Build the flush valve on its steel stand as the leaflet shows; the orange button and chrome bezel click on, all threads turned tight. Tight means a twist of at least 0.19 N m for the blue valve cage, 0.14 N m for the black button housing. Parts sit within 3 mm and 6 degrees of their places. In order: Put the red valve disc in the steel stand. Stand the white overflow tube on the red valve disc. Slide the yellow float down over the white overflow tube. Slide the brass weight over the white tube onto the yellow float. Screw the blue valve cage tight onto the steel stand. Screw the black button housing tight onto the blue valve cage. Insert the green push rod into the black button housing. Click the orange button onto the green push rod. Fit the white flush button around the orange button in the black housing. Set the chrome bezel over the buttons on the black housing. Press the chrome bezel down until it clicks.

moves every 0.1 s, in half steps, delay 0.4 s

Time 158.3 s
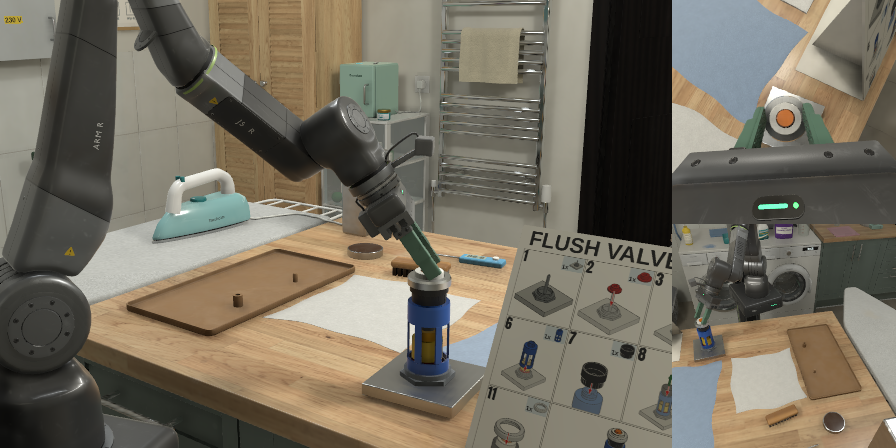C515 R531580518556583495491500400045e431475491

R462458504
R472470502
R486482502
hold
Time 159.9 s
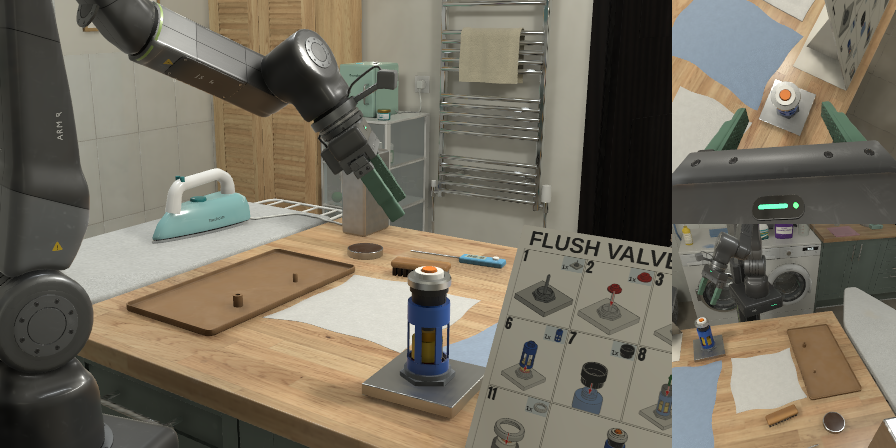C515 R519561519556583495491500400090e415472481

done
